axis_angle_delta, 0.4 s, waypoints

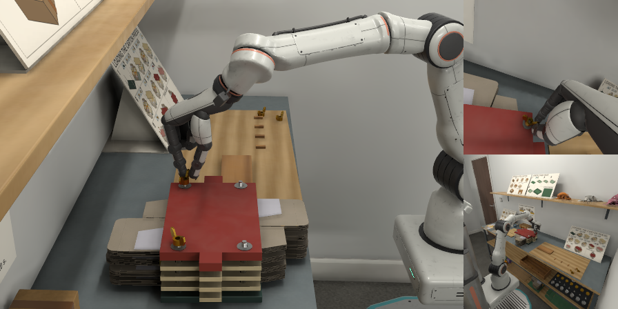R 717 133 148, 3 3 -100, 91 -42 1, 0, tips 21 50 178, 23 75 179, 9 64 92, -15 60 81, -31 59 74. Base. Camera 622 1372 759, 0 -91 -42, -100 0 1

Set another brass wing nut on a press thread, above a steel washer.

position: 0.1 0.0 0.1; rotation: 0.02 -0.05 1.00 0.8; gripper: 2.1; thumb: 0.0 -1.6 -0.1; index: -0.3 2.0 0.0; middle: 0.0 -0.2 0.7; ring: 0.0 -0.3 1.0; little: 0.1 -0.3 0.7
base: 0.0 0.0 0.0
